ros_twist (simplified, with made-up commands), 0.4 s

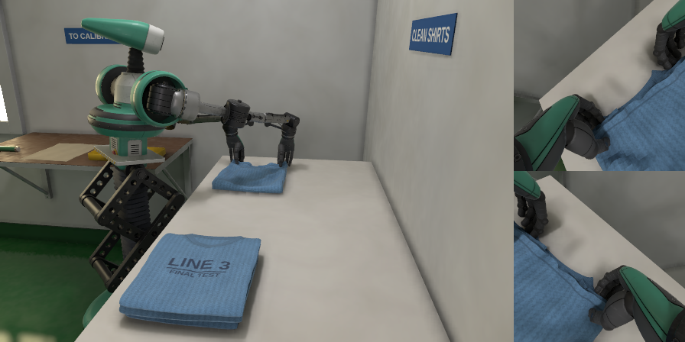R 617 -189 23, -36 -25 -90, 55 72 -43, 28, tips 15 25 125, 21 69 125, 4 68 125, -13 69 121, -28 71 109. L 481 -40 23, -26 -35 -90, -75 -52 42, 27, tips 15 -25 125, 21 -68 125, 4 -68 125, -13 -69 121, -28 -72 110. Base. Camera -531 -1499 589, 58 75 -32, 79 -61 0

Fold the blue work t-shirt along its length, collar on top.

right_twist: {linear: {x: -0.006, y: -0.009, z: -0.003}, angular: {x: 0.00, y: 0.00, z: 0.00}}
right_gripper: {position: 0.014}
right_thumb: {thumb_x: 0.000, thumb_y: 0.014, thumb_z: 0.000}
right_index: {index_x: 0.000, index_y: -0.015, index_z: 0.000}
right_middle: {middle_x: 0.000, middle_y: -0.016, middle_z: 0.001}
right_ring: {ring_x: 0.000, ring_y: -0.016, ring_z: 0.000}
right_little: {little_x: 0.000, little_y: -0.016, little_z: 0.000}
left_twist: {linear: {x: -0.008, y: -0.007, z: -0.004}, angular: {x: 0.00, y: 0.00, z: 0.00}}
left_gripper: {position: 0.013}
left_thumb: {thumb_x: 0.000, thumb_y: -0.015, thumb_z: -0.001}
left_index: {index_x: 0.000, index_y: 0.015, index_z: 0.000}
left_middle: {middle_x: 0.000, middle_y: 0.014, middle_z: -0.001}
left_ring: {ring_x: 0.000, ring_y: 0.016, ring_z: 0.000}
left_little: {little_x: 0.000, little_y: 0.018, little_z: 0.000}
cmd_vel: {linear: {x: 0.000, y: 0.000}, angular: {z: 0.000}}
